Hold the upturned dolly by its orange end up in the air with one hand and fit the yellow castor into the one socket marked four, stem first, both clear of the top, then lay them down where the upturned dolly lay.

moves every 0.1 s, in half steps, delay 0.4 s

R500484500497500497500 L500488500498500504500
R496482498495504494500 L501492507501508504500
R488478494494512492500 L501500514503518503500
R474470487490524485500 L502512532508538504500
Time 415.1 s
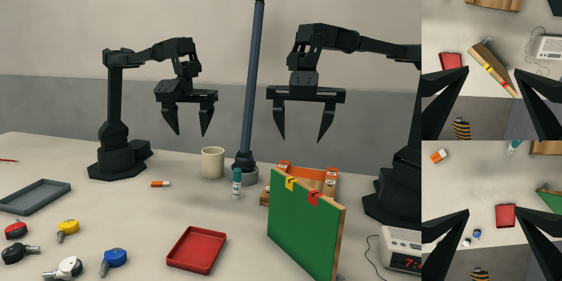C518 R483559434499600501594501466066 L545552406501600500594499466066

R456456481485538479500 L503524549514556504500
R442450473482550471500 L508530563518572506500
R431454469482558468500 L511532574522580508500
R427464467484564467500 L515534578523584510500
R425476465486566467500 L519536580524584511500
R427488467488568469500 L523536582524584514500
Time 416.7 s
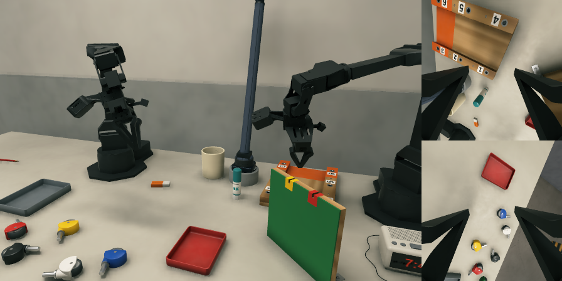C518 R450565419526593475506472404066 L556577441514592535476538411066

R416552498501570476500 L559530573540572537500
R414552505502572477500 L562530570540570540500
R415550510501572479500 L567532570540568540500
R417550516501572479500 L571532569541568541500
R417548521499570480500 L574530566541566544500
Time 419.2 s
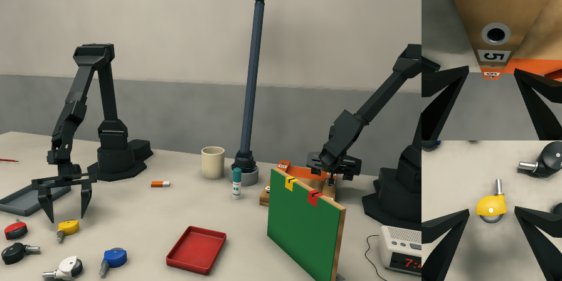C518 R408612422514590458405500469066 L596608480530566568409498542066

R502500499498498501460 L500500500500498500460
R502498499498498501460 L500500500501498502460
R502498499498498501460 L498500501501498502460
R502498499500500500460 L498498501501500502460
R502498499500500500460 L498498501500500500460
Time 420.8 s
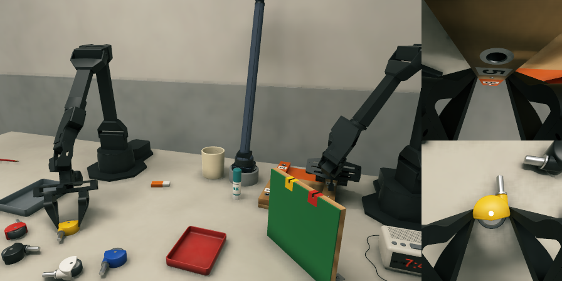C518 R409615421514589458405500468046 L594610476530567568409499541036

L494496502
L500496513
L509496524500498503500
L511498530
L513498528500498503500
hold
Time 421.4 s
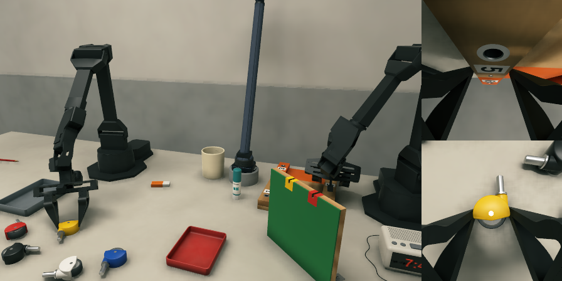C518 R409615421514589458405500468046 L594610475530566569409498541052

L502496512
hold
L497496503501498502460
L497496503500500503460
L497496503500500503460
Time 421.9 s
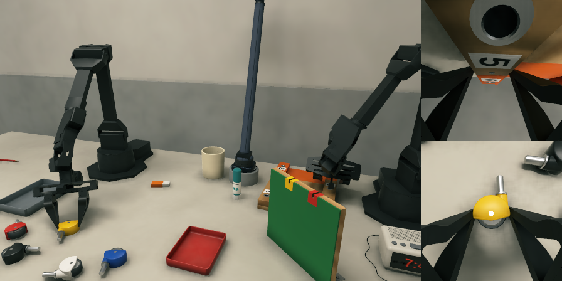C518 R409615421514589458405500468046 L596610480530566569409498541052

L497496503500500503460
hold
hold
hold
hold
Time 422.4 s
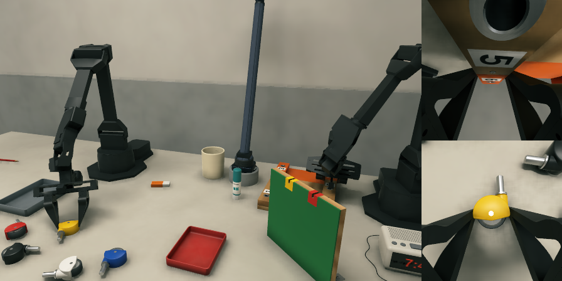C518 R409615421514589458405500468046 L596610480530566569409498541036

R500482497 L496478498
R499466498 L496456495501502504500
R499442498 L491426489498504507500
R497416490494500502500 L486404483494504512500
R498396481490496503500 L480394475489506514500
R503388475487490506500 L478392466484504515500
R520388461483470514500 L476392458481504518500
R538392446478450520500 L474394452480504519500
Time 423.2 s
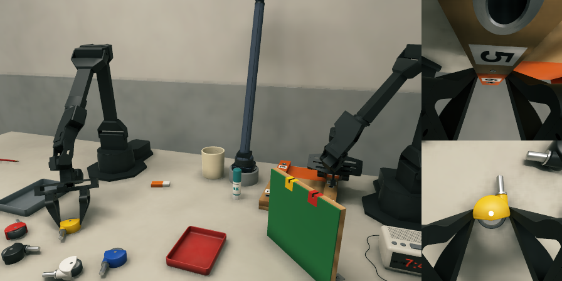C518 R409614422515591460405502469046 L597606479531567568409501541036

R556396436473430527500 L470398444475504520500
R564400433470422530500 L466402440471504521500
R568400435468422531500 L466410435469502522500
R573404438468422531500 L466416435469502522500
R577408443468424531500 L466426435469502522500
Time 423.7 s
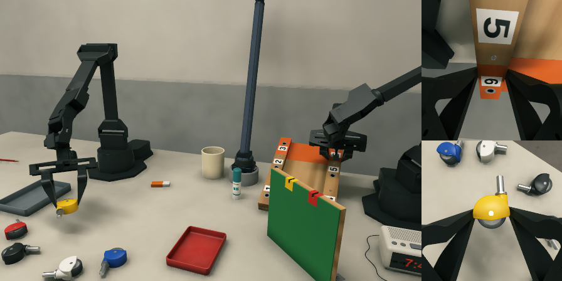C518 R412596417515589458412493452046 L594586471528577557409501542036

R580412446468424531500 L467432437466502522500
R582410452467424532500 L468440436466500522500
R584408458467424532500 L470444437466500522500
R586406463465424533500 L470450437468500524500
R588404469465426533500 L469452440466500522500
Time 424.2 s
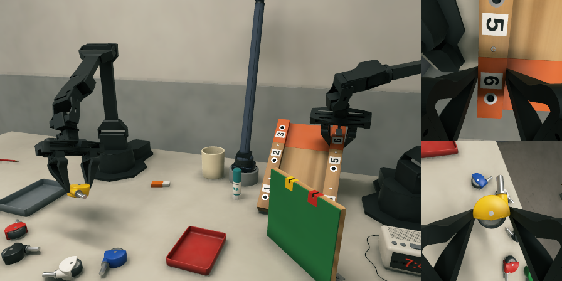C518 R426581406522585452455465418046 L588572458520590538410502544036

R589402474462426533500 L472448443468498524500
R589402479462428533500 L474438449471498521500
R585406485463430530500 L484418467
R579412490464438529500 L491398486492500512500
R565426494469450522500 L497398503502502509500
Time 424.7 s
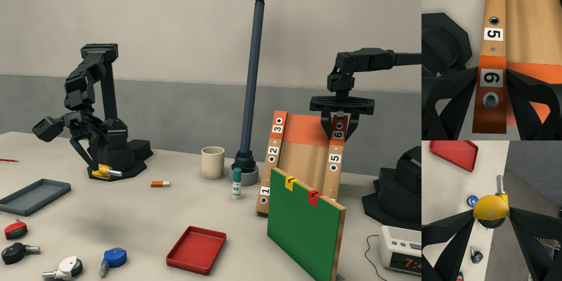C518 R442566400530580448513443419046 L583565446511598516410503544036

R549440497477464516500 L498414510505502506500
R529456497485478507500 L498440510
L497462505
hold
L495482504502502506500
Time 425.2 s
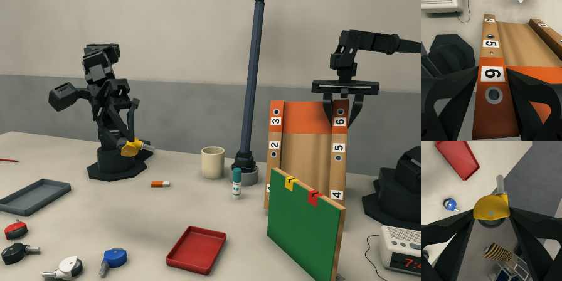C518 R457552398537576446557436449046 L581551441506600506410503543037

hold
R503478497494500499500
hold
hold
R509480498 L495466497499502511500
R514484501 L494446489498504517500
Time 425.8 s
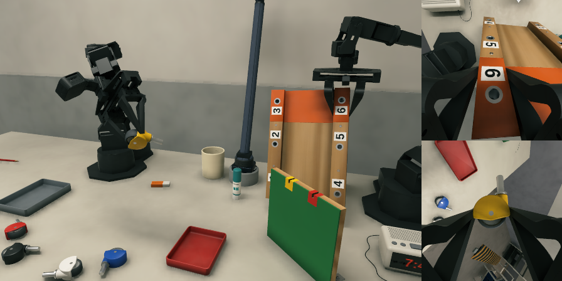C518 R460550398539575447562436455046 L582547442507599508410503543037

R521488504 L492416481495506522500
R528492506 L491392476494508528500
R534500511496500498500 L493374475492512532500
R539506513496502498500 L491370476494516533500
R541508516 L487370484495524532500
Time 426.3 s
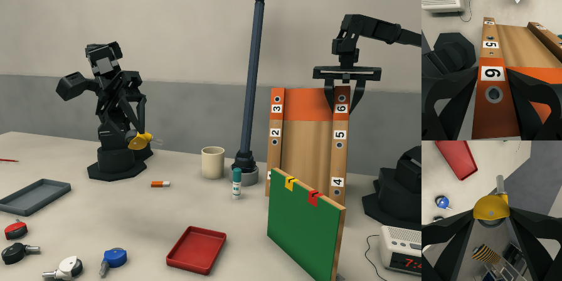C518 R460550398538575447562436455046 L581545442505600507410502544037

R541510516 L481374490495530532500
R541510516494500499500 L469388497496538529500
R541510516 L456406500496542527500
R541512516 L438430499495544522500
R541514516 L421450497495544519500
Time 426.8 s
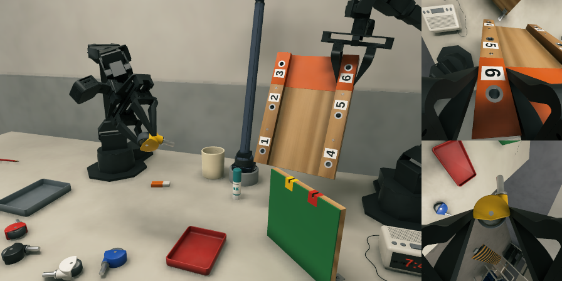C518 R466552399538575446561436454046 L579524437490599504416489553037

R540516514497500500500 L404474493494542515500
R540518514 L394494490493538513500
R539516513 L391512486492530512500
R539514513 L391522480489522512500
R534512511497500500500 L395530475488516510500
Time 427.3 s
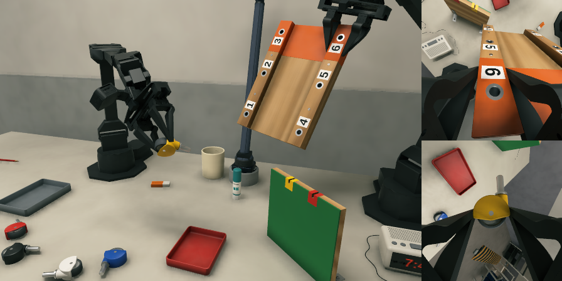C518 R474557403538574445561435455046 L567509436478597506440482578037

R532510510 L400536473485512510500
R529508510 L406542470485508510500
R525506508 L412542468482506509500
R521502506 L427536474486504509500
R518500506 L445528480488504507500
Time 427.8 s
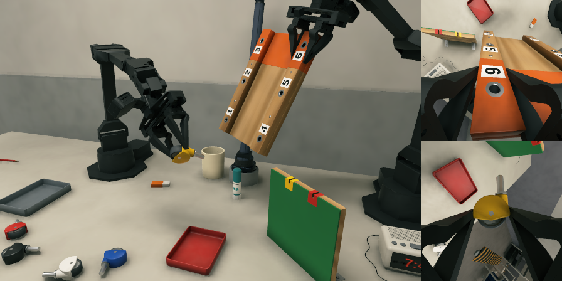C518 R481562406537575445561436454046 L546516433478597504458487590037

R515498506 L467510491
R514498504
R513496503
hold
hold
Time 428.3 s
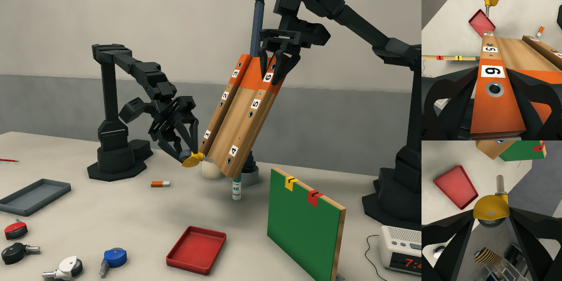C518 R485564407537575445561436454046 L530527427477597495463496593037

hold
hold
R509498505497504503500
R516504510498508504500
R521502514497508505500
R524496514497506505500
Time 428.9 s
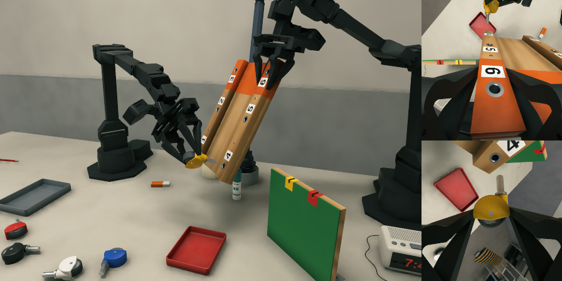C518 R487565408537575445562436454046 L529528426477597494463497593037

R518490509495506504500
R512488506
hold
hold
hold
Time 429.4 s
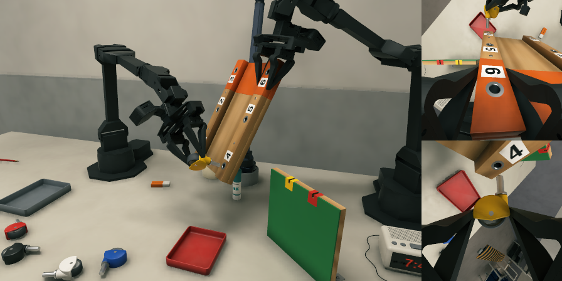C518 R489568410531576443561438451046 L529528426477597494463497593037

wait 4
R510484500
R515484503496496495500
R522486505
R525488508497494497500
R522492511499496498500
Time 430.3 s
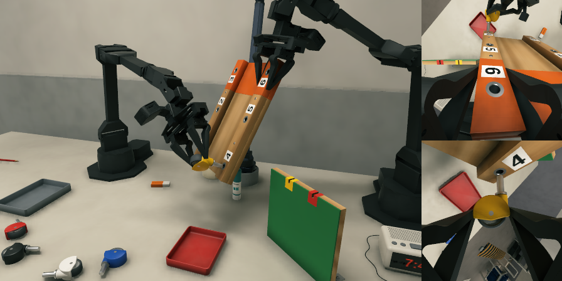C518 R490568410529576442561438450046 L529528426477597494463497593037

R519490510
R516486507 L501480502
R514480501495498497500
R509480495
R504480492
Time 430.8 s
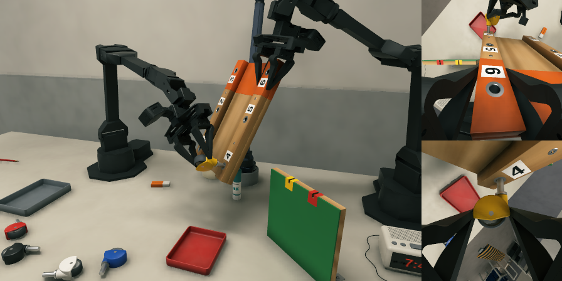C518 R492569412531576443562439451046 L529528427477597494464497593037

R501482492496500498500
R499484496497502497500
R500482497
R504482499497500497500
hold
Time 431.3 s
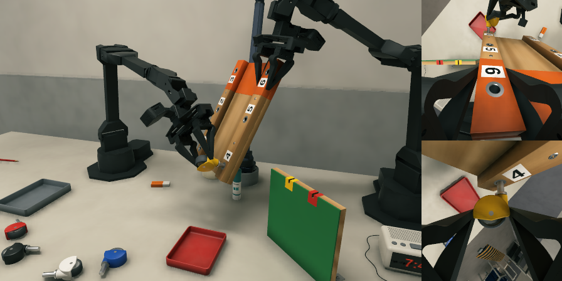C518 R493569412531576443562439451046 L529528427477597494464497593037

hold
R506480498
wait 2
R507484497496498498509
R507486497
R512490496495500497500
R516492497496502495500
R521494501
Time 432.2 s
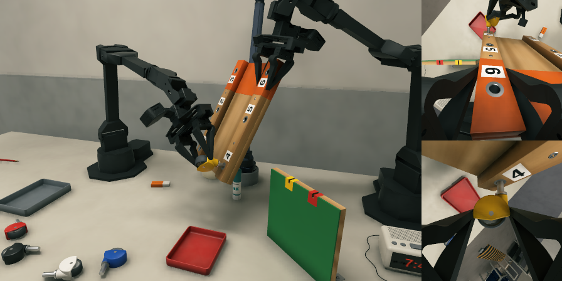C518 R493569412530577443562439450046 L529528427477597494464497593037

R525496505
R529496507
R532496508495496497500
hold
hold
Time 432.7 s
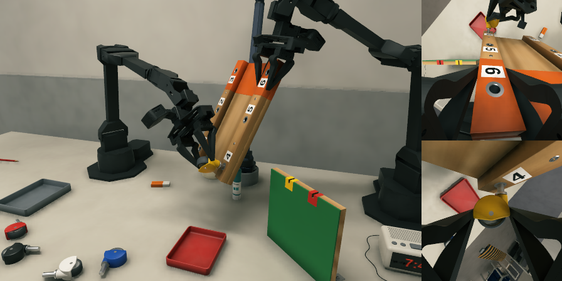C518 R494570412530576443560438449047 L529528426477597494464497593037

hold
hold
hold
R515486506497496497519
hold
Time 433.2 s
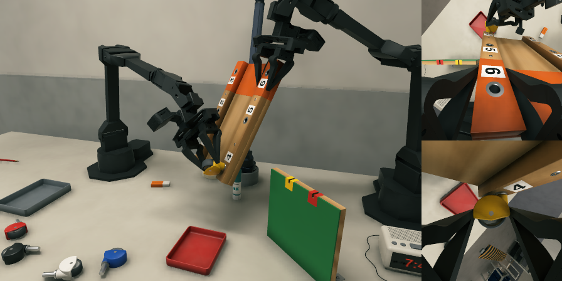C518 R496572413530576442560438450047 L529528426478597494463497593037

hold
R510486500
hold
hold
R500480497
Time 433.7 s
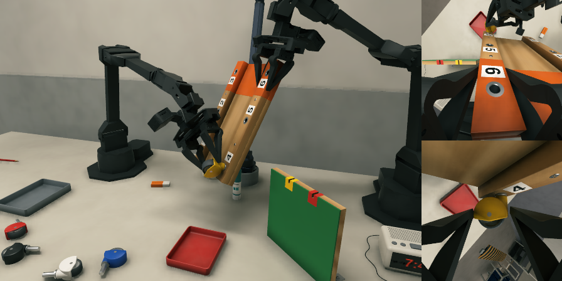C518 R497572414531576443560438450062 L529528426478597494463497593037

R487470497
R470456498
R450438499
R430420500
R416410498496502495500
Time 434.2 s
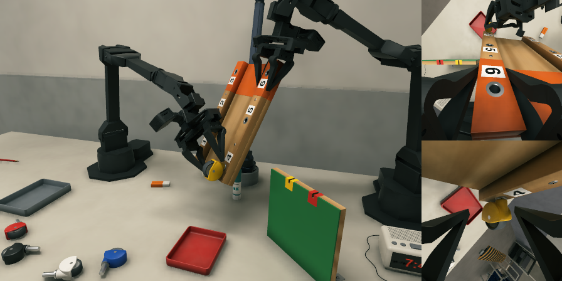C518 R498572414531576443561438450066 L529528426478597494463497593037

R405406497497502497500 L508470504500496510500
R396402492 L519458508501494514500
R392404490 L540438511504488517500
R392406487498504494500 L565412517505484525500
R407410488 L590388522507478531500
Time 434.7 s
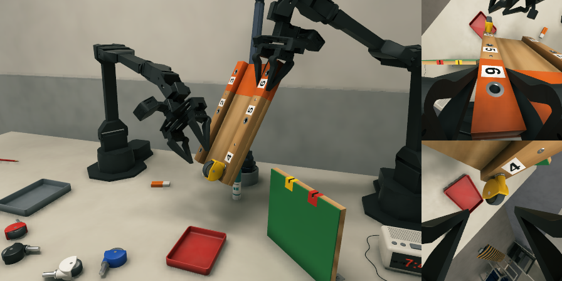C518 R486563413531577444562439451066 L529528426478597494463497593037

R427418490495502494500 L607384524508476532500
R454430494 L613394525508474529500
R476446499 L619408522509472524500
R491456502493500495500 L624424523511470520500
R497460503 L630440521511466514500
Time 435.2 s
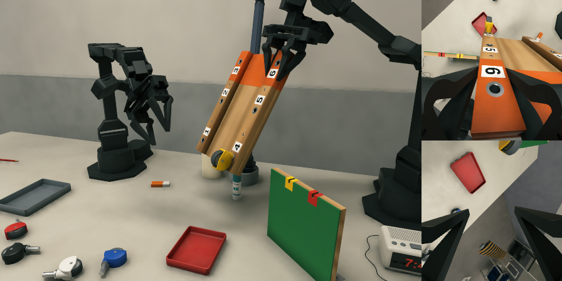C518 R466552411530578445561440448066 L538519428471596494454492588037

L632462517512462511500
R498462501 L629486513511460504500
L618514512510458497500
L601544511511456491500
L577568509510458490500
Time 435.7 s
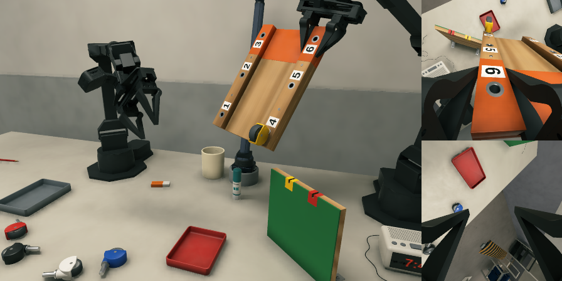C518 R463550410530579446561441448066 L560509432467594493437483576037

L553588508507464489500
L530596509507470492500
L512602511505476496500
L500602513506480501500
L491600515507484505500
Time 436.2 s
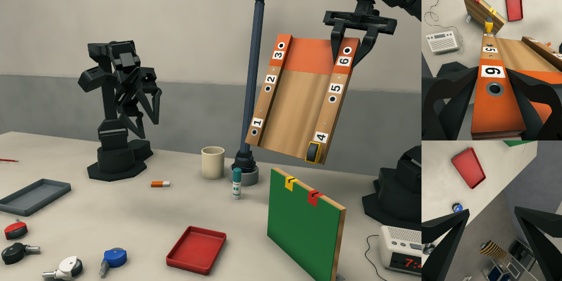C518 R463549410530579446561441448066 L578521434479597492416487553037

L490588516506488508500
L490570513506490508500
L492542509
L494516505503496510500
L497496503
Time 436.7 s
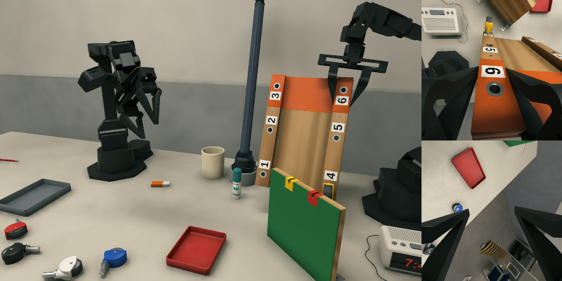C518 R463549410530579446561440448066 L578544437487599493409491541037

hold
hold
L500494500
L503508500501498507500
L503520500
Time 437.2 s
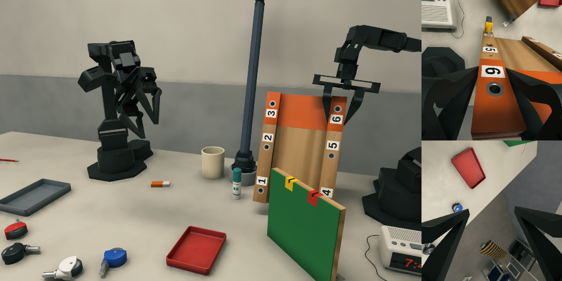C518 R463549410530578446561440448066 L577552438488599494408491538037

L504526502501498504500
L508526509507500502500
L511524520513502500500
L516518536522504495500
L519518549530506489500
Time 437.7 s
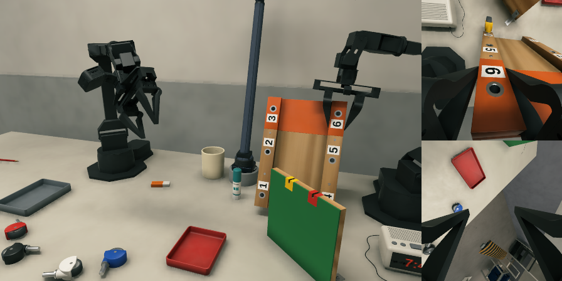C518 R463549410530578446561440448066 L578557438489599494408493538037

L524522558535508482500
L526528561536508478500
L526536561535508477500
L528542563537506475500
L528548563537504475500
